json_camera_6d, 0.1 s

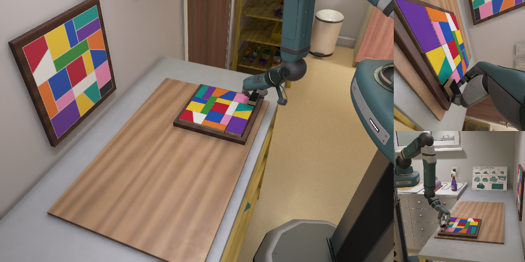R 208 -127 1169, 17 34 92, -94 -23 26, 12, tips 15 28 124, 15 66 125, 7 45 65. Base. Camera 746, 0 -75 -66
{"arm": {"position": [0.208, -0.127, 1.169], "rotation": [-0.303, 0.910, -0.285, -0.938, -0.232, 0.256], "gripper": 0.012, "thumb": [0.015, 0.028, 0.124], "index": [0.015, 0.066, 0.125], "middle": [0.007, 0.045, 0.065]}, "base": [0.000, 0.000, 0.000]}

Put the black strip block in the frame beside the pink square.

{"arm": {"position": [0.207, -0.128, 1.172], "rotation": [-0.300, 0.919, -0.256, -0.941, -0.242, 0.236], "gripper": 0.000, "thumb": [0.016, 0.035, 0.122], "index": [0.016, 0.059, 0.124], "middle": [0.007, 0.045, 0.064]}, "base": [0.000, 0.000, 0.000]}
